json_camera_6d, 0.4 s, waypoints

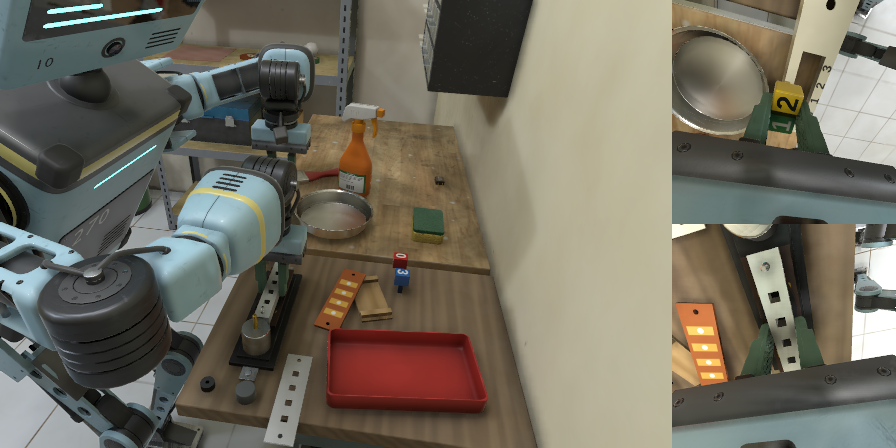R -111 110 769, -5 84 54, -99 -11 8, 25. L -114 -94 932, -5 84 54, -99 -11 9, 27. Base. Camera 563, 4 -84 -55
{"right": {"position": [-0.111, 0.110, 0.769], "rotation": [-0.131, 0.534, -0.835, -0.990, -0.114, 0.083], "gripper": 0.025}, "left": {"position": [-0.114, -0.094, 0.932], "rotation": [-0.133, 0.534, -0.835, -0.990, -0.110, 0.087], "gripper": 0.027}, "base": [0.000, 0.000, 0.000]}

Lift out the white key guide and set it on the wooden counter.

{"right": {"position": [-0.111, 0.099, 0.762], "rotation": [-0.131, 0.534, -0.835, -0.990, -0.114, 0.083], "gripper": 0.021}, "left": {"position": [-0.114, -0.094, 0.932], "rotation": [-0.133, 0.534, -0.835, -0.990, -0.111, 0.087], "gripper": 0.020}, "base": [0.000, 0.000, 0.000]}
